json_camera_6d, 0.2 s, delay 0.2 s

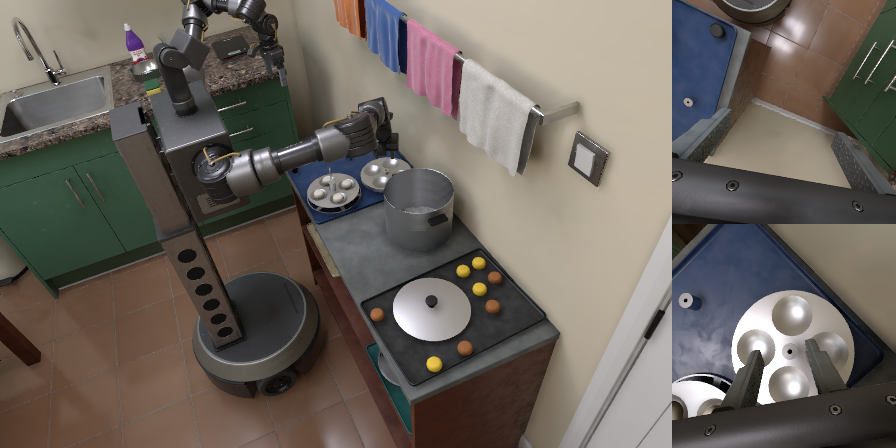R 175 -247 1769, 17 35 92, 98 3 -19, 46. L -228 -563 1883, 12 71 69, -53 -54 65, 110. Base. Camera 1184, -12 -71 -69
{"right": {"position": [0.175, -0.247, 1.769], "rotation": [0.090, -0.937, 0.337, 0.982, 0.027, -0.187], "gripper": 0.046}, "left": {"position": [-0.228, -0.563, 1.883], "rotation": [-0.839, 0.445, -0.312, -0.530, -0.541, 0.653], "gripper": 0.110}, "base": [0.000, 0.000, 0.000]}

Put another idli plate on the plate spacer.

{"right": {"position": [0.177, -0.244, 1.771], "rotation": [0.092, -0.937, 0.337, 0.980, 0.026, -0.197], "gripper": 0.046}, "left": {"position": [-0.228, -0.563, 1.882], "rotation": [-0.839, 0.445, -0.312, -0.530, -0.541, 0.653], "gripper": 0.110}, "base": [0.000, 0.000, 0.000]}
